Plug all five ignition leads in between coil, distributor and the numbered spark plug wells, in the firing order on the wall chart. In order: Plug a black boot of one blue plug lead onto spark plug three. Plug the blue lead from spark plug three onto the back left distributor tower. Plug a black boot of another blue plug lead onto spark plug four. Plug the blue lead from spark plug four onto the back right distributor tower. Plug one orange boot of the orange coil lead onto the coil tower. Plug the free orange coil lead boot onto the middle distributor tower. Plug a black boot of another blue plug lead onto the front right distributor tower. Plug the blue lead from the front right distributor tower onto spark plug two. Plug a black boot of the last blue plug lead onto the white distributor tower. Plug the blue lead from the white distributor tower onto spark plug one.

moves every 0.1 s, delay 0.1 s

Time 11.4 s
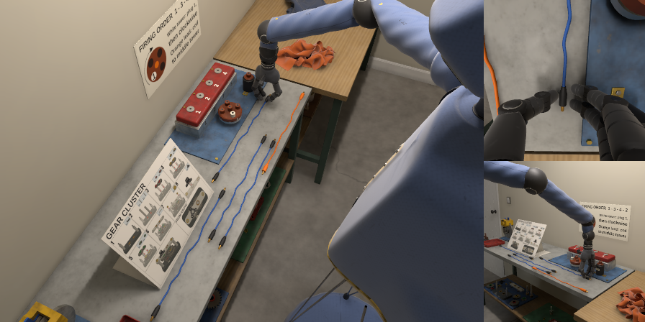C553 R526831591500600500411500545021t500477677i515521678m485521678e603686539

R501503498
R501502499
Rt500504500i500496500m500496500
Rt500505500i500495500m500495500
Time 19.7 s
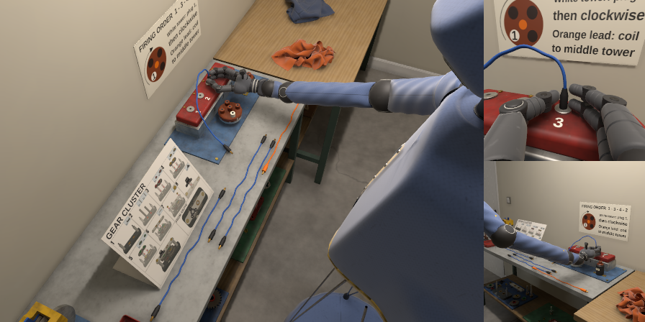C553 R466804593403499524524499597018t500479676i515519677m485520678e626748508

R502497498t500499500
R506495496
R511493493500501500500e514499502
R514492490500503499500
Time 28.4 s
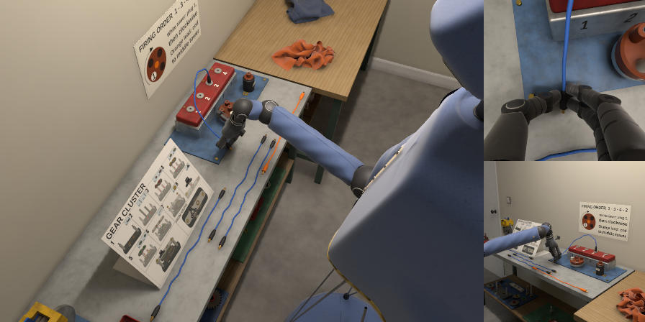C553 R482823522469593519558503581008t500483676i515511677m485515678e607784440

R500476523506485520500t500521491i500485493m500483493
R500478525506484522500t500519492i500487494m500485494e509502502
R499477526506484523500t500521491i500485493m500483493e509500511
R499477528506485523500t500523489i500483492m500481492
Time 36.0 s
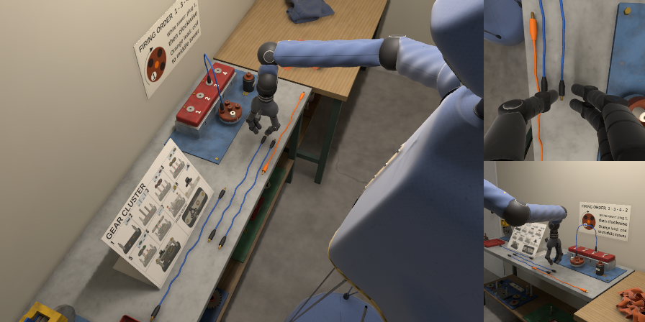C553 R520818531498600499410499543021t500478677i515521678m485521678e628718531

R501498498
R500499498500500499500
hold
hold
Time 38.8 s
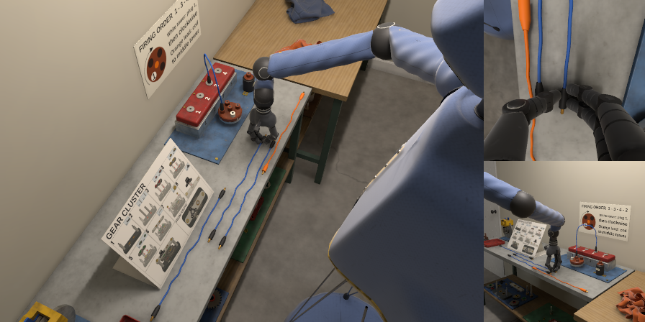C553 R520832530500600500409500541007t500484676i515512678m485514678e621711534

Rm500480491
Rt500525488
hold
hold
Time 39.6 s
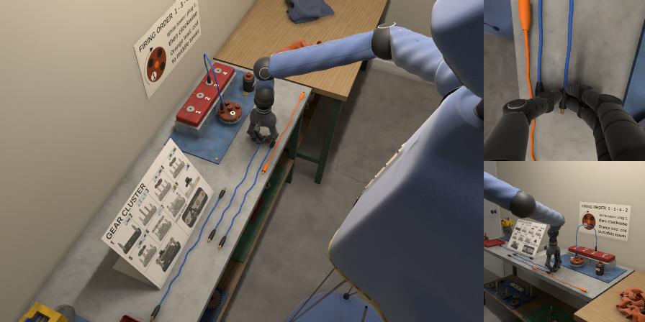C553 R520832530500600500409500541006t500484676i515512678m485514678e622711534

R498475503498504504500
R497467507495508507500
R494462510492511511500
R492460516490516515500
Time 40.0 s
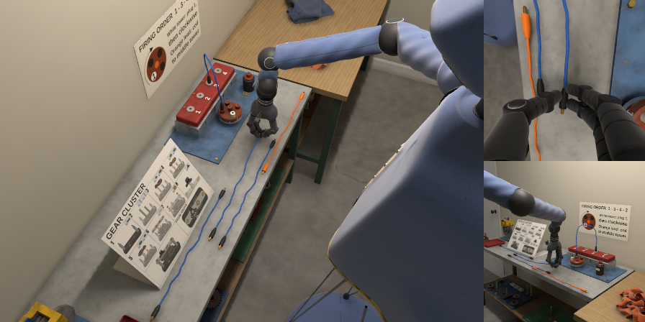C553 R518820533490599494414495550006t500484676i515512678m485514678e631707536

R490459519488518518500e548493503
R488461523488519520500e549496500
R486464527488520521500e547500497
R484470530488520522500
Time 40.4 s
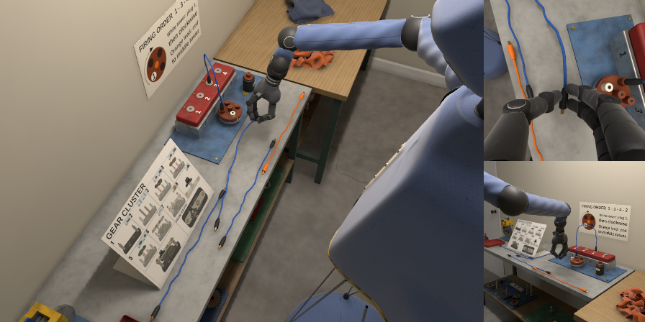C553 R513804542462591485433485573006t500484676i515512678m485514678e650705537

R482475533489519522500
R481483537491519522500
R479488539492520523500
R479493540494520523500
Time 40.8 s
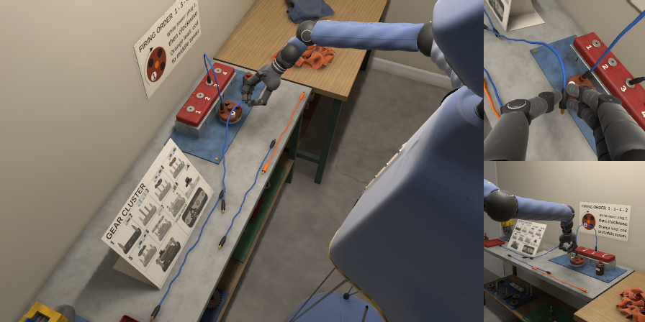C553 R504796557433573487461481590006t500484676i515512678m485514678e662711533

R480496540495521523500e514531481
R479498540496521523500e507534480
R478499540497521522500
R477501540499522522500
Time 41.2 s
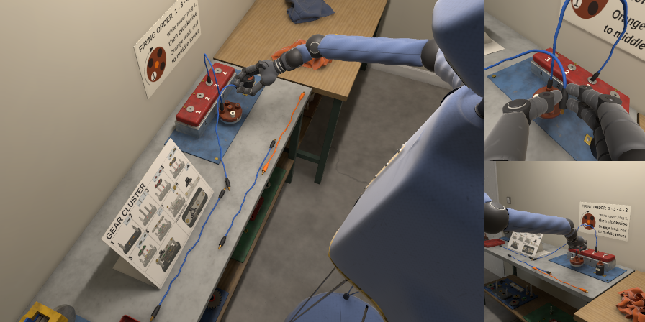C553 R494794575413550504494481598006t500484676i515512678m485514678e665723525

R477502539500522521500
R478503539501523520500e475547470
R477503539501524520500e464548468
R476504539502525520500e453549465
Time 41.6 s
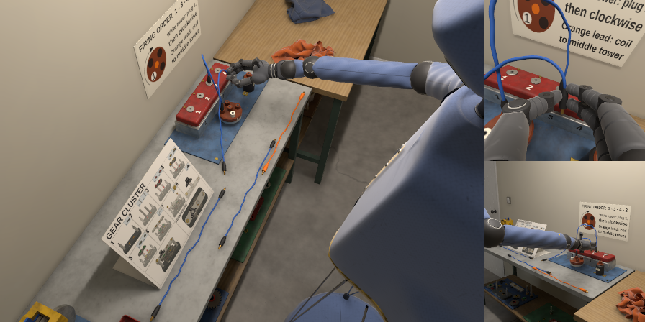C553 R486794591408528528524484596006t500485676i515512678m485514678e660736517

R476505537502525519500e443547463
R478504533503523516500e438539465
R482504528502521513500e437529469
R487503520502516510500
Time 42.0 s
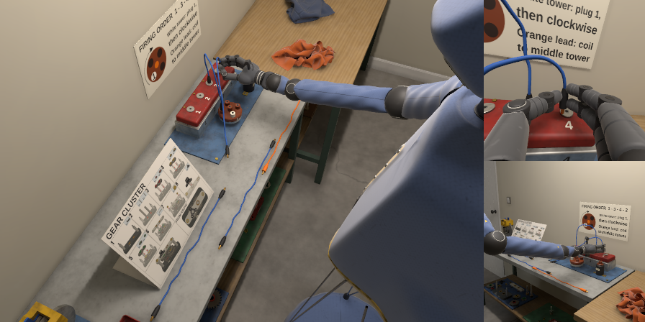C553 R477796607417506555555491583006t500485676i515512678m485514678e640753504

R491501512501511507500
R497501504501506503500
hold
R500499498
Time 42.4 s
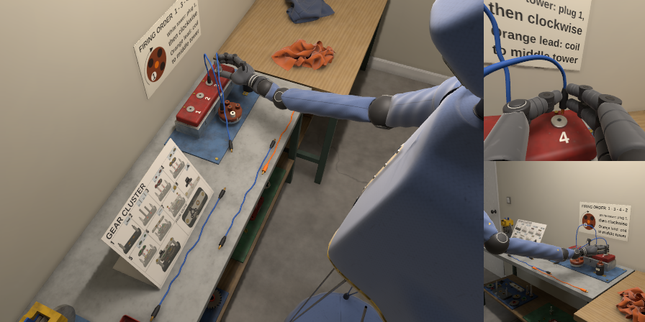C553 R475796612424498565565495576006t500485676i515512678m485514678e626758497

R499498498500501500500
hold
hold
hold
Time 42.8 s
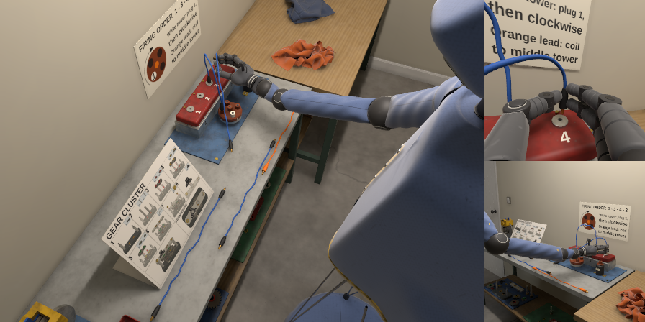C553 R474796612425499566566495575006t500485676i515512678m485514678e625759497

hold
hold
hold
R501497499
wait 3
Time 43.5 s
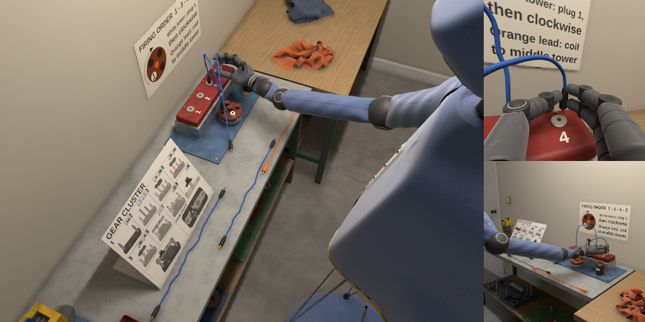C553 R475796612425499566566495575006t500485676i515512678m485514678e625759497

R499502498499500500500
R499506497
R499508497499500500500
R499507498
R500505499
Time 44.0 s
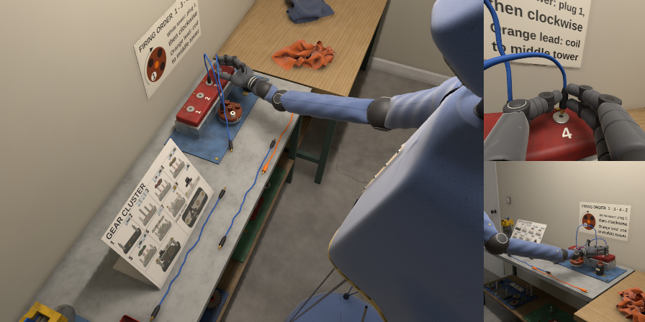C553 R474799612425499566566496575006t500485676i515512678m485514678e624759496

R500503499
hold
hold
R500499499500500499500
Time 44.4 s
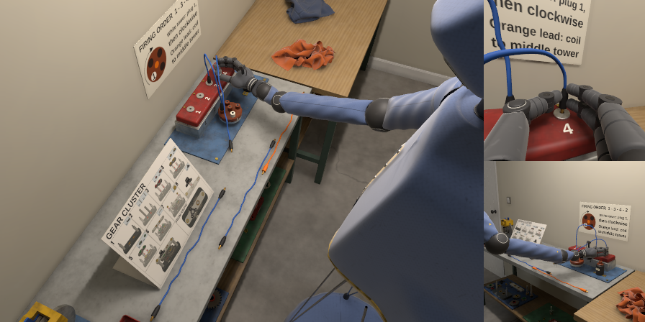C553 R474801612425499566566496575006t500485676i515512678m485514678e623759496

hold
hold
R500502499
R500505499500500500500
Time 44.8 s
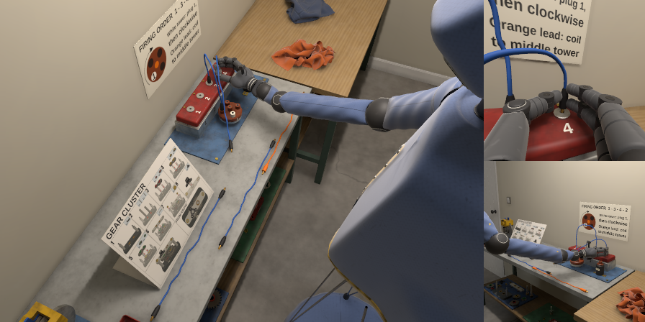C553 R474801612425500566566496575006t500485676i515512678m485514678e623759496

R500508499
R500508499
R501510498
R501512499
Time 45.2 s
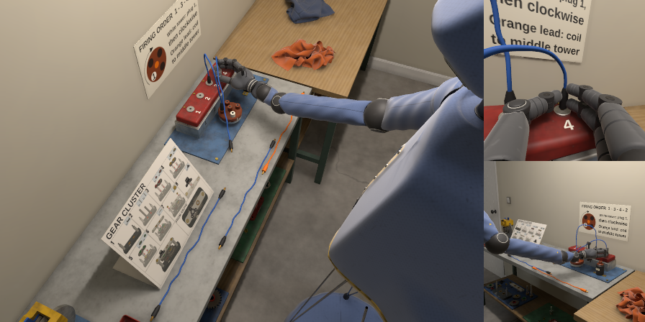C553 R474803612425499566566496575006t500485676i515512678m485514678e621760495

hold
R501507499
R501501499
R501496499e504497505
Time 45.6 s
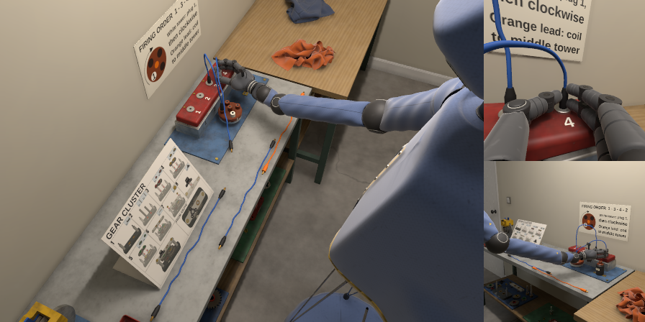C553 R474804612425499566566496575006t500485676i515512678m485514678e620760495

R501495499e504497505
hold
hold
hold
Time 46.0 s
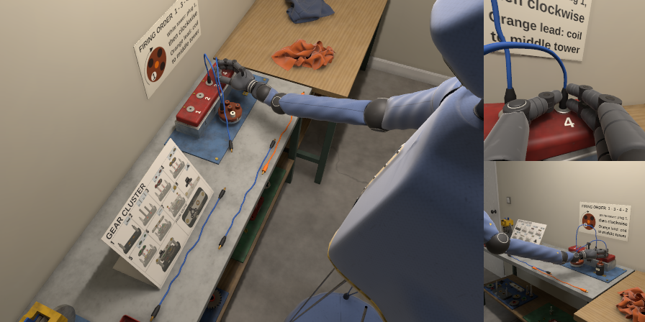C553 R474804612425500566566496575006t500485676i515512678m485514678e622759496

R500497499t500522489i500484492m500482492
Rt500511495i500494496m500492496
Rt500498499i500505499m500503499
Rt500493501i500509501m500507500
Rt500493501i500509501m500507500
Rt500494501i500506501m500505501
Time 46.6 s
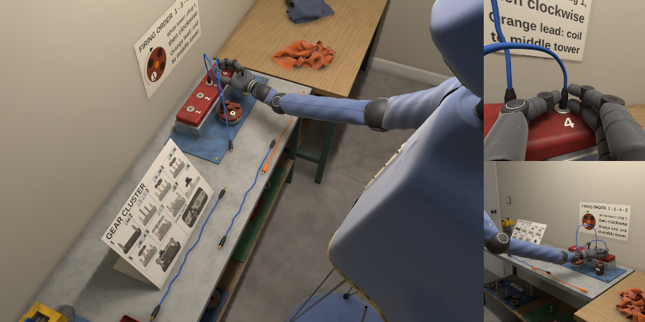C553 R474804612425500566566496575015t500480676i515518677m485518677e622759496

Rt500498500
hold
R499499498t500501500m500499500
Ri500499500m500499500
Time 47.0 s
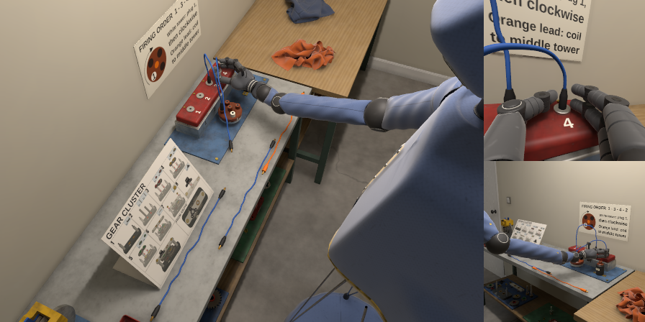C553 R474804612425500566566496575022t500477676i515522678m485522678e622759496

hold
hold
R503497496
R505495493
R510492488499500500500
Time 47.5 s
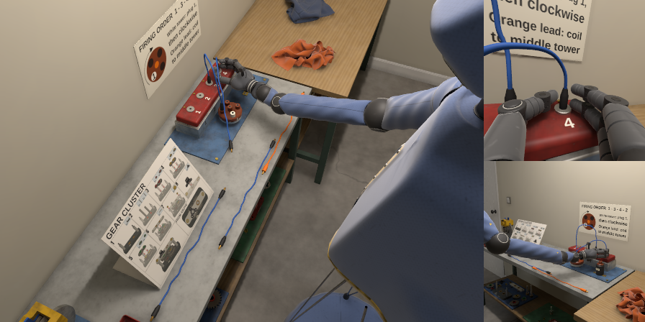C553 R474804611425500566566496575021t500477677i515521678m485521678e622760496

R514490482497501499500
R519489474494502497500
R519489466491504496500e540506494
R520490460488506494500e538506492
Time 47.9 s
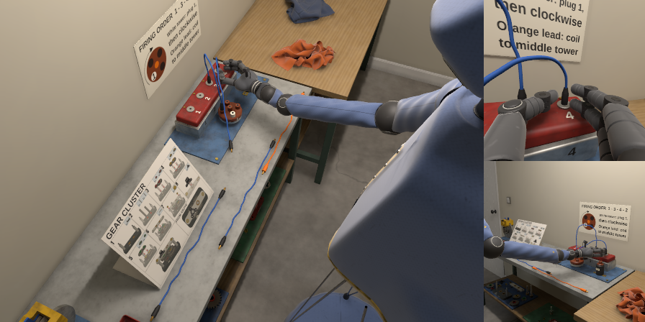C553 R480801605426505567567498574021t500477677i515521678m485521678e634762494

R518493455486507493500e532507488
R515497453485508492500e522509486
R513501452484509491500e513510484
R510503452483510491500e504511484
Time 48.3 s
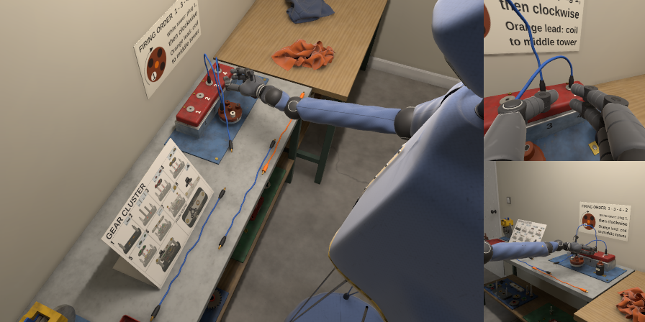C553 R488799585436528571575506566021t500477677i515521678m485521678e650766487

R508505452482510490500e496512483
R505507452481509490500e488513482
R503508451480509489500e481514479
R500507452479509489500e472517473
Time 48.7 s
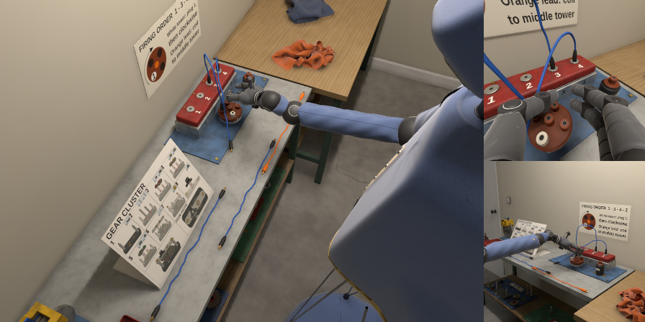C553 R492802568448551569583510555021t500477677i515521678m485521678e649770482

R497508451478508489500
R494509452477508489500
R493510452476509489500
R491510453475510490500
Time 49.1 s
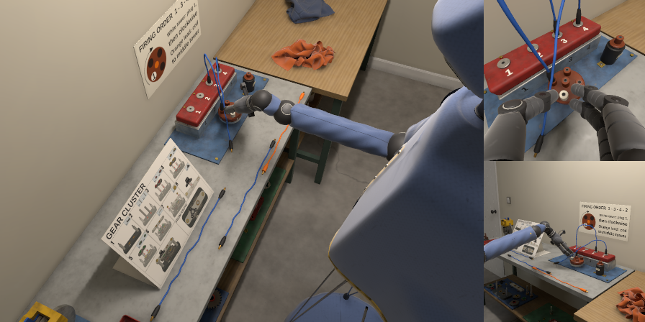C553 R492807545467579551591512539021t500478677i515521678m485521678e630780463

R490511454475510490500
R489511458477510491500
R490509465481509492500
R493507475486507494500
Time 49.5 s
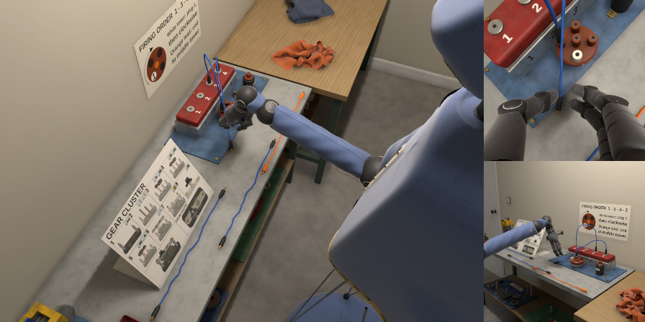C553 R490812529482594528596511525021t500478677i515521678m485521678e612783449

R495505483491505496500
hold
hold
R500498499
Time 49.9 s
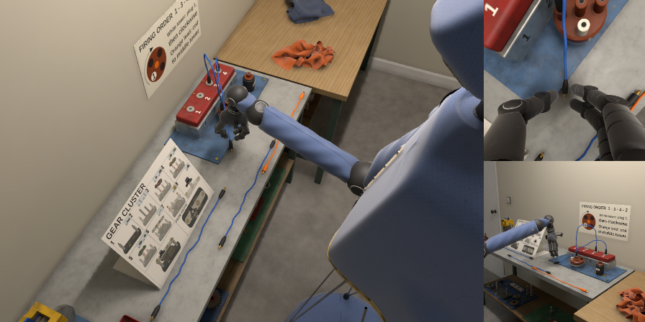C553 R488815522489598516598509516021t500478677i515521678m485521678e603782444

hold
hold
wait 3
R501499499
hold
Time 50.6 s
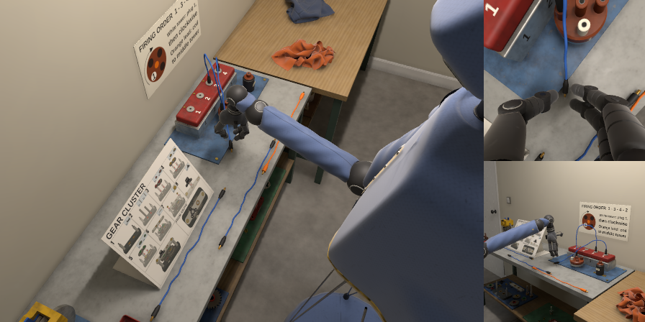C553 R488815522489598516598509516021t500478677i515521678m485521678e603782444

hold
hold
R500503500
R500509501
R500518502501500500500
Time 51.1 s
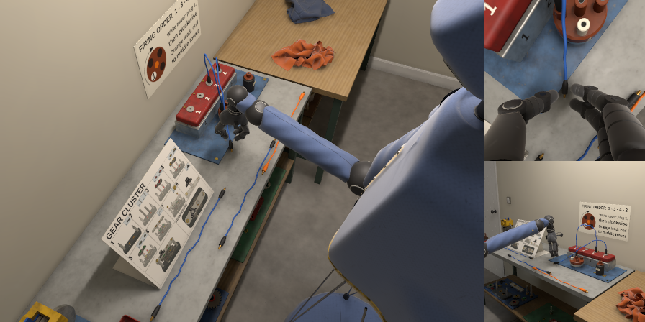C553 R489817522489598516598508516021t500478677i515521678m485521678e603782444

R499524503502500500500
R499525503502500500500
R499522503
R499517502
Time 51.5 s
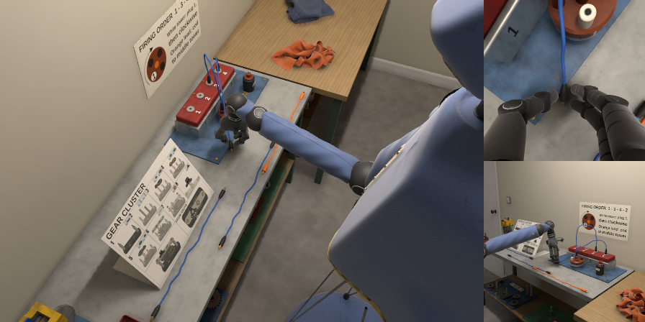C553 R488827524489598517598508516021t500478677i515521678m485521678e604782444

R499513501
R499508500
R499505500
R500504500501500500500
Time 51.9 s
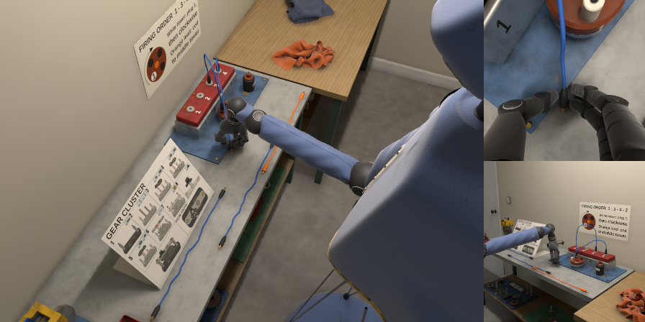C553 R487831525489598517598509516020t500479676i515521678m485521678e604782444

Rt500503501i500496500m500496500
Rt500503501m500495500
Rt500503501i500495500m500495500
Rt500504500i500495500m500495500
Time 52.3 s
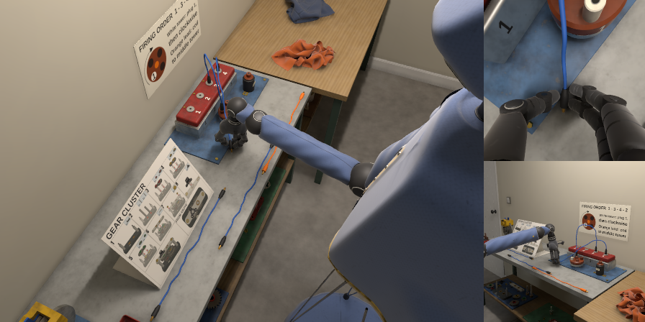C553 R487830525488598518598509516015t500480676i515518678m485517678e604783443

Rt500504500i500495500m500499500
Rt500505500i500495500
Rt500499500i500495500m500501499
Rt500509497i500494498m500491497
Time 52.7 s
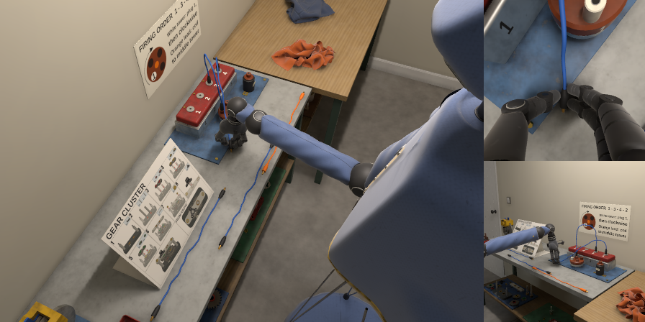C553 R487830525488598518598510516011t500481677i515513679m485517678e604783443

Rt500518492i500488494m500483494
Rt500526487i500483491m500478491
Ri500483491
hold
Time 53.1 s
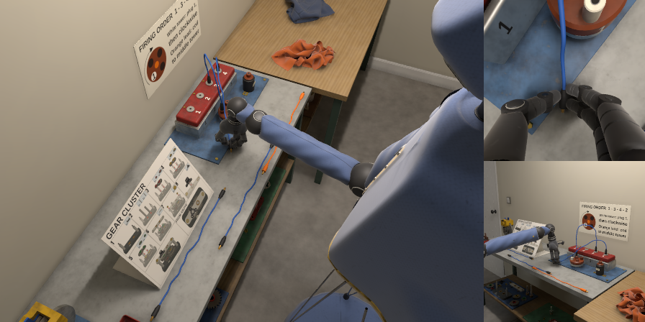C553 R487831525488598518598509516007t500483675i515511677m485514678e604783443

Rt500524489
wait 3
R502500499
R502496499
R502489500502498500500
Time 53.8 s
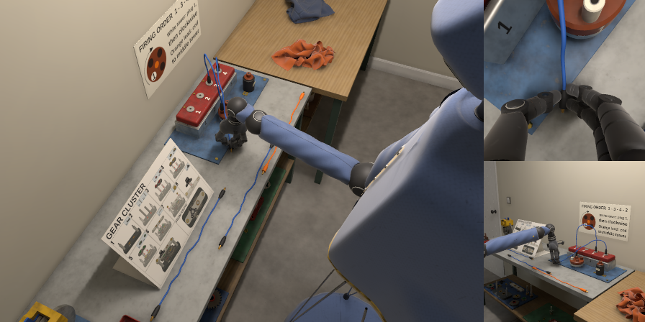C553 R488830525488598518598509516007t500483675i515511677m485514678e604783444

R502482502503495501500t500522490i500484493m500482493
R504478506507491503500t500517493i500488495m500486495
R506476510510487506500
R510478515514483509500t500518493m500485494
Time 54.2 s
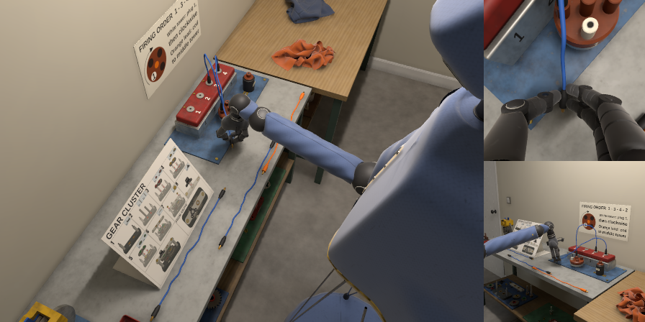C553 R489823528481595525595511529008t500483676i515511677m485514678e610784444

R511480518517480511500t500521491i500485494m500483493e536509489
R512482521519479513500t500519492i500487495m500485494e538509485
R512482524518480515500t500521490i500485493m500483492e531509480
R511482526517481516500t500523489i500483492m500481492
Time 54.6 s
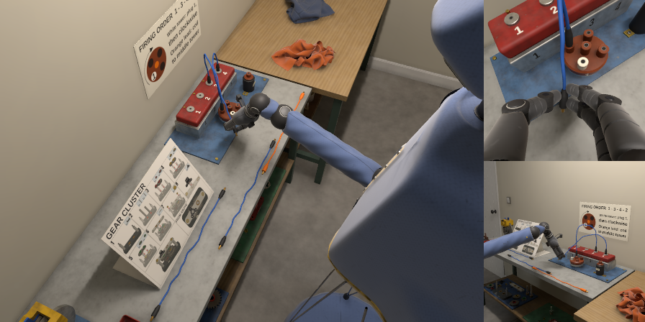C553 R492815536461584537583515554008t500483676i515512678m485514678e622787441

R509482527517480516500t500525488i500482491m500480491
R506482528515480516500e515501500
R505484529513480516500e515497518
R502484531512478516500
